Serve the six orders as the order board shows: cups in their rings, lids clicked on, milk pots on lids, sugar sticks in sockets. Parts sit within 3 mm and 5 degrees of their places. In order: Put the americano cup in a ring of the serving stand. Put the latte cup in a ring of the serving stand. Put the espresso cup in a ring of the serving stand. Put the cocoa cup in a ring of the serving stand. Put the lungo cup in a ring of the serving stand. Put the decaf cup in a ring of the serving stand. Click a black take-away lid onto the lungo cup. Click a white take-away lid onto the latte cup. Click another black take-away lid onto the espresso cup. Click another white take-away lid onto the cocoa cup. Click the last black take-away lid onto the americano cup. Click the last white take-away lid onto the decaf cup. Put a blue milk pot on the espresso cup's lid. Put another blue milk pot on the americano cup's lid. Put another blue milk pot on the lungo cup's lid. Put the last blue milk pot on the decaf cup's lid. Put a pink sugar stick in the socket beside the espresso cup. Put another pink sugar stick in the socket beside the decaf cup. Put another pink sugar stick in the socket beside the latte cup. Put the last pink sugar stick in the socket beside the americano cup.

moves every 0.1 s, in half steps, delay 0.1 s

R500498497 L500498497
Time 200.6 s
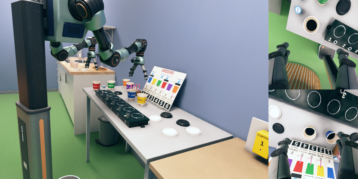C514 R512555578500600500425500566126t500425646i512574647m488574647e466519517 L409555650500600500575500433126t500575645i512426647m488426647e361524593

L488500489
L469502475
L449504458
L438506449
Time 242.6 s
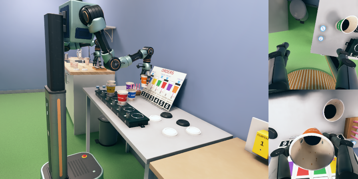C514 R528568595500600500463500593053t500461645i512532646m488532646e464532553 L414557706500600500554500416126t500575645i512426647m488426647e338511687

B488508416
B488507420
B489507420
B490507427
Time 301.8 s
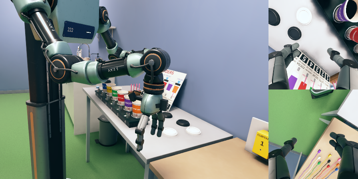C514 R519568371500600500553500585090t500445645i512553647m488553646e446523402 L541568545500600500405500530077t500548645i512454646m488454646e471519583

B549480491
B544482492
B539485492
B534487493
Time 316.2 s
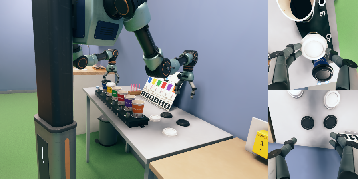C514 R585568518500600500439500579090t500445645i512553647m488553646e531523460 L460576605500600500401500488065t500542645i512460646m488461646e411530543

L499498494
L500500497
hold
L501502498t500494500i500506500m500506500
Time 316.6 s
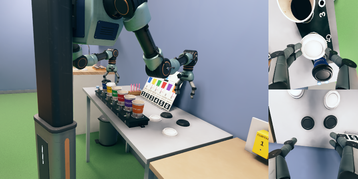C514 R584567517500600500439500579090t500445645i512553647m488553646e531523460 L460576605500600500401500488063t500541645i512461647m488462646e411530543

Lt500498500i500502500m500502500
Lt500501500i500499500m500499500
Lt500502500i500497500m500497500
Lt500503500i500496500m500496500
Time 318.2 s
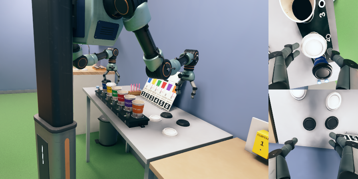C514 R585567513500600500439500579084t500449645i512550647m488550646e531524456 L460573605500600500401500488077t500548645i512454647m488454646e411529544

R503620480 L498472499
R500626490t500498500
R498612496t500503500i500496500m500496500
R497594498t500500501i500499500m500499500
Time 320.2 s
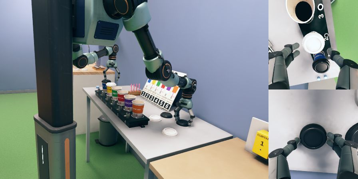C514 R586608508500600500439500579069t500456646i512543647m488543646e531525455 L460567605500600500401500488077t500548645i512454647m488454646e411529545

Rt500502500i500499500m500498500
Rt500506499i500496499m500497500
Rm500495500
Rt500508499i500493499m500493499
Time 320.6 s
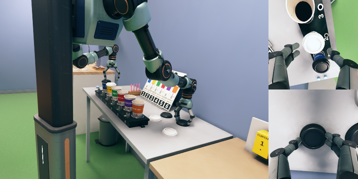C514 R586608508500600500439500579065t500458646i512541647m488540647e531525455 L460567605500600500401500488077t500548645i512454647m488454646e411529545

Rt500509499i500492499m500492499
hold
Ri500493500
hold
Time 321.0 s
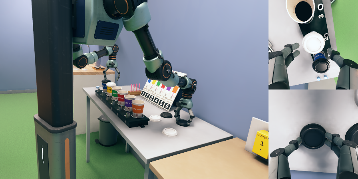C514 R586608508500600500439500579063t500459646i512539646m488539646e531525455 L460567605500600500401500488077t500548645i512454647m488454646e411529545

hold
hold
R498498499
hold
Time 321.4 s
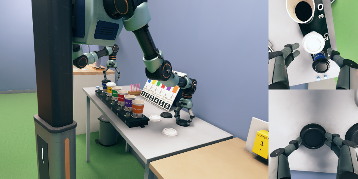C514 R586608508500600500439500579063t500459646i512539647m488539646e531525455 L460567605500600500401500488077t500548645i512454647m488454646e411529545

hold
hold
R498496499
R498486499
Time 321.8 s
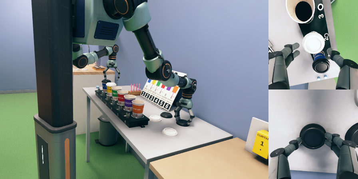C514 R586608508500600500439500579063t500459646i512539647m488539646e531525455 L460567605500600500401500488077t500548645i512454647m488454646e411529545

R498474499
R498456496
R498440496
R498422496
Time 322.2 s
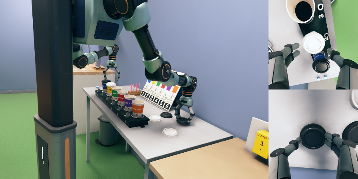C514 R586603508500600500439500579063t500459646i512539647m488539646e530526453 L460567605500600500401500488077t500548645i512454647m488454646e411529545

R497410498
R495402496
R494402495
R490412493
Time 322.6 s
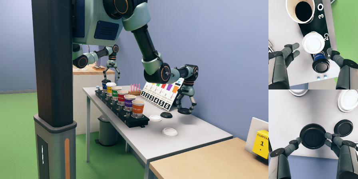C514 R585585508501600500439500579063t500459646i512539647m488539646e529528450 L460567605500600500401500488077t500548645i512454647m488454646e411529545

R489428492
R486450489
R486466489
R490486490
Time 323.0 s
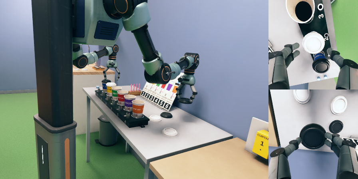C514 R583570506501600500439500579063t500459646i512539647m488539646e530528449 L460567605500600500401500488077t500548645i512454647m488454646e411529545

R496494495
hold
hold
hold
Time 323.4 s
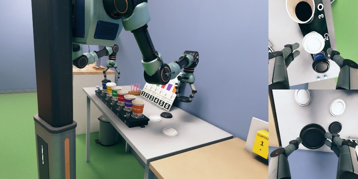C514 R582568505500600500439500579063t500459646i512539647m488539646e529528448 L460567605500600500401500488077t500548645i512454647m488454646e411529545

B499500501
B493501506
B481503516
B467505528
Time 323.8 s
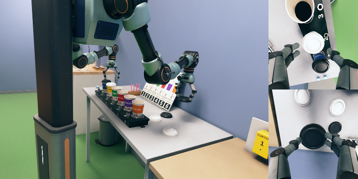C514 R582569506500600500438500579063t500459646i512539647m488539646e529528448 L459568605500600500401500488077t500548645i512454647m488454646e410529544

B455506539
B446507547
B439508552
B435508555
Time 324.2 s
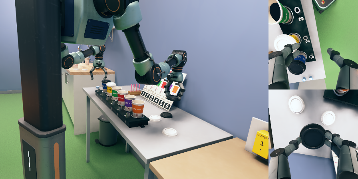C514 R562568509500600500430500572063t500459646i512539647m488539646e515529446 L430567594500600500403500477077t500548645i512454647m488454646e387529529

B434508557
B440507552
B448506546
B455505539
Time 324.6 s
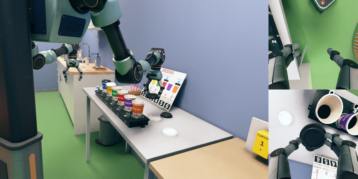C514 R532568509500600500420500560063t500459646i512539647m488539646e496528440 L388567573501600500407501462077t500548645i512454647m488454646e357529502

B468504528
B481503517
hold
L505502504499500503500
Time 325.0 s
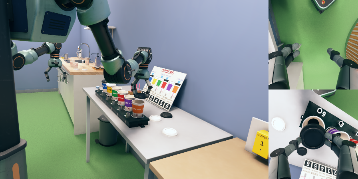C514 R516568507500600500415500553063t500459646i512539647m488539646e486528436 L367567558501600500411501454077t500548645i512454647m488454646e342528485

hold
hold
hold
hold
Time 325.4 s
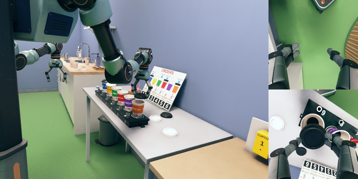C514 R517569509500600500415500553063t500459646i512539647m488539646e486528436 L368568560499600500411499454077t500548645i512454647m488454646e343529485

hold
hold
hold
hold
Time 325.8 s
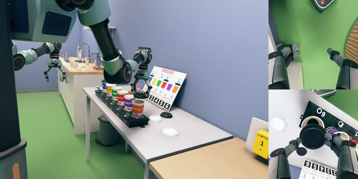C514 R516568507500600500415500553063t500459646i512539647m488539646e486528436 L367567558499600500411500454077t500548645i512454647m488454646e342529485

R489502479
R479508461
R482518464
R491524482
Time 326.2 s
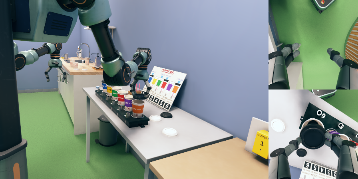C514 R515569506500600500415500553063t500459646i512539647m488539646e485530432 L367568559499600500411499454077t500548645i512454647m488454646e342529485

R497518495
hold
hold
hold
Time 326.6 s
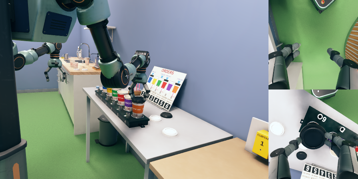C514 R513573502500600500415500553063t500459646i512539647m488539646e484532430 L367568558499600500411499454077t500548645i512454647m488454646e342529485

hold
hold
hold
R501498497
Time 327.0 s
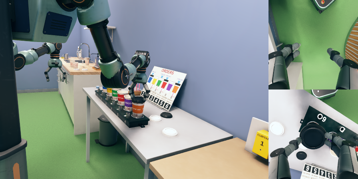C514 R513573502500600500415500553063t500459646i512539647m488539646e484532430 L367568558499600500411500454077t500548645i512454647m488454646e342529485

hold
hold
hold
R498504497
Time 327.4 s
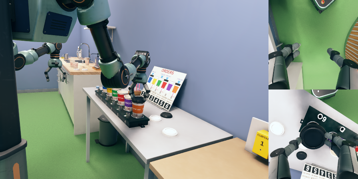C514 R513573502500600500415500553063t500459646i512539647m488539646e484532430 L367568559499600500411499454077t500548645i512454647m488454646e342529485

R499512498
R499518498
R499518498
R500526496
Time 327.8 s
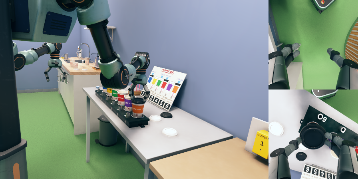C514 R513575502500600500415500553063t500459646i512539647m488540646e484532430 L367568558499600500411500454077t500548645i512454647m488454646e342529485

R501536494
R503534493
R502528496
hold
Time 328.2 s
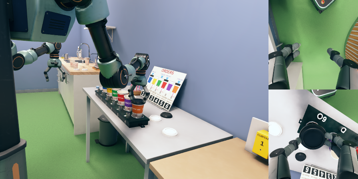C514 R513576502500600502415499553063t500459645i512539646m488539646e484532429 L367567558500600500411500454077t500548645i512454647m488454646e342528485

hold
hold
R501516494
R501504494
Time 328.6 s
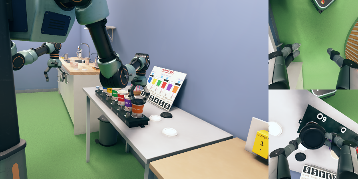C514 R513576503500600502415499553063t500459645i512539646m488539646e484532430 L367568558500600500411500454077t500548645i512454647m488454646e343528485

R502498496
R501492494
R500492493
R500494493
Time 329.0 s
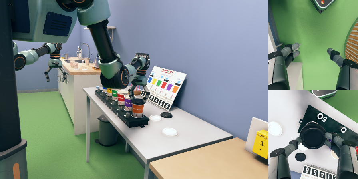C514 R513576503499600500415500553063t500459645i512539647m488540646e484532430 L367568559499600500411499454077t500548645i512454647m488454646e342529485

R500498493
R500502496
hold
Rt500507500i500495500m500494500
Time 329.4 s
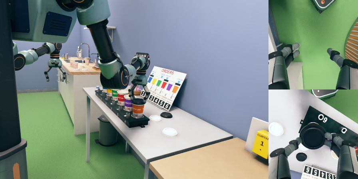C514 R513576502500600500415500553063t500459645i512539647m488539646e484532429 L367567558499600500411500454077t500548645i512454647m488454646e342529485

Rt500502500i500498500m500498500
Rt500499500i500501500m500501500
Rt500498500i500502500m500503500
Rt500497500i500504500m500504500
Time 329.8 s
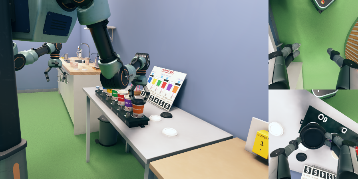C514 R513576502500600500415500553064t500458646i512540647m488540646e484532429 L367568559499600500411499454077t500548645i512454647m488454646e342529485

Rt500496500i500505500m500505500
Rt500496500i500505500m500504500
Rm500503500
hold
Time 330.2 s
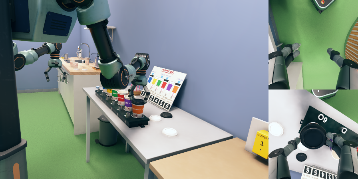C514 R513576502500600500415500553072t500454646i512544647m488544646e484532429 L367568558499600500411500454077t500548645i512454647m488454646e342529485

hold
hold
hold
hold
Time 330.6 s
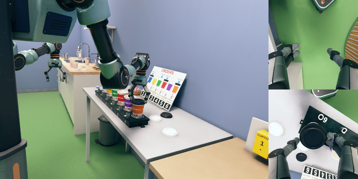C514 R513576502500600500415500553075t500453646i512546647m488545646e484532429 L367568558499600500411500454077t500548645i512454647m488454646e342529485

hold
R502500499
hold
hold
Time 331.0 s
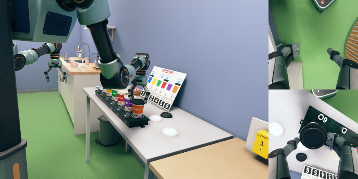C514 R513576502500600500415500553075t500453646i512546647m488546646e484532429 L367568558499600500411500454077t500548645i512454647m488454646e342529485

R499498498
hold
R499494498t500499500i500501500m500501500 L498500494
R502474496 L499504472
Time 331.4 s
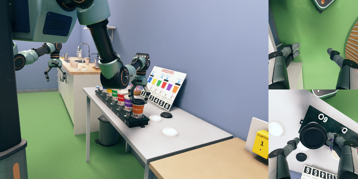C514 R513576502500600500415500553075t500453646i512546647m488546646e484532429 L367568558499600500411500454077t500548645i512454647m488454646e342529485

R509454492 L498510446
R534448475t500499500m500501500 L498516423
R561456458 L499518415
R586470444 L501516428
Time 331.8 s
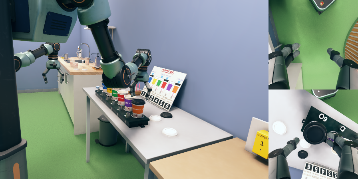C514 R516569500500600500415500553077t500452646i512546647m488546646e488531428 L367570550499600500411500454077t500548645i512454647m488454646e339532477

R596484438 L502510448
R602496436498500501500 L501506476
R600506437 L499502491
R593524442
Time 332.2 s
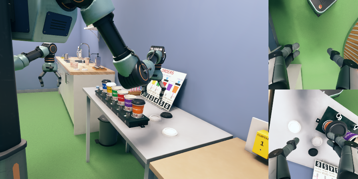C514 R532565490500600500415500553077t500452646i512546647m488547646e505526417 L367572539499600501411500454077t500548645i512454647m488454646e337535468

R582542447
R569566453
R556588461
R538600473
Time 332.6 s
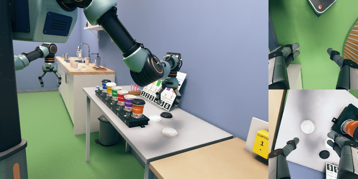C514 R553574477499600499415500553077t500452646i512546647m488547646e514520408 L367572539499600500411499454077t500548645i512454647m488454646e337535468

R522606483
R511598491
R502578496
R499542498
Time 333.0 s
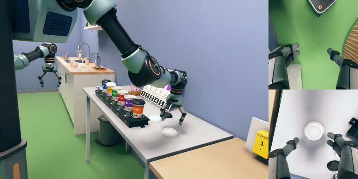C514 R559595473499600499415499553077t500452646i512546647m488547646e511522412 L367572539499600500411499454077t500548645i512454647m488454646e337535468

R497514499
hold
hold
hold
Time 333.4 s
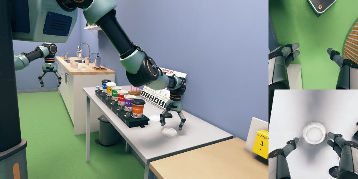C514 R559601473500600500415500553077t500452646i512546647m488547646e510522414 L367572539499600500411499454077t500548645i512454647m488454646e337535468

R497498499
L497500499
hold
R497496499
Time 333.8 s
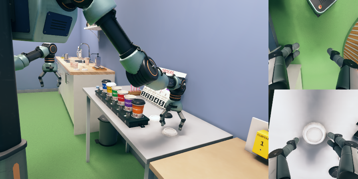C514 R559601473500600500415500553077t500452646i512546647m488547646e510522414 L367573539499600500411499454077t500548645i512454647m488454646e337535468

hold
hold
R494514499
R493528500
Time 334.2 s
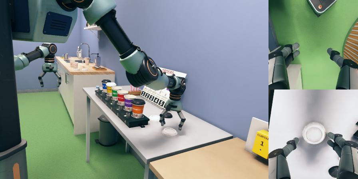C514 R559601473500600500415500553077t500452646i512546647m488547646e510523414 L367573539499600500411499454077t500548645i512454647m488454646e336535468

R493532500
R497526499
R499514498502500499500
hold
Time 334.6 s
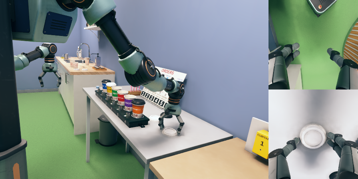C514 R558607474500600499415500553077t500452646i512546647m488547646e509523417 L367573539499600500411499454077t500548645i512454647m488454646e336535468

hold
Rt500504500i500496500m500496500
Rt500512500i500488500m500488500
Rm500488500
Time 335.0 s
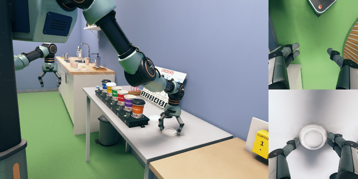C514 R558608474500600500415500553076t500452646i512546647m488546646e508523417 L367573539499600500411499454077t500548645i512454647m488454646e336535468

Rt500506500i500495500m500494500
Rt500502500i500500499m500498500
Rt500506499i500498499m500496499
Rt500508499i500496500m500495500
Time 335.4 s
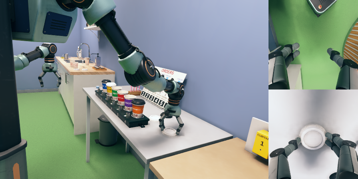C514 R558608474500600500415500553066t500457646i512540647m488541647e508523417 L367573539499600500411499454077t500548645i512454647m488454646e336535468

Rt500510499i500494500m500492500
Rt500509499i500493500m500491499
hold
hold
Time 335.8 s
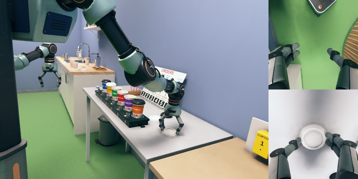C514 R558608474500600500415500553065t500458646i512540647m488541647e509523417 L367573539499600500411499454077t500548645i512454647m488454646e337535468

hold
hold
R499498498
hold
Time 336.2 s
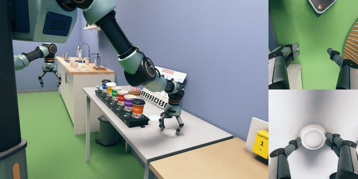C514 R558608474500600500415500553065t500458646i512540647m488541647e509523417 L367573539499600500411499454077t500548645i512454647m488454646e337535468

hold
R499496498
R499494498
R499490498
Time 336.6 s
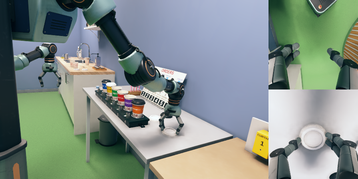C514 R558608474500600500415500553065t500458646i512540647m488541647e509523417 L367573539499600500411499454077t500548645i512454647m488454646e337535468

R499488498
hold
R499496498
hold
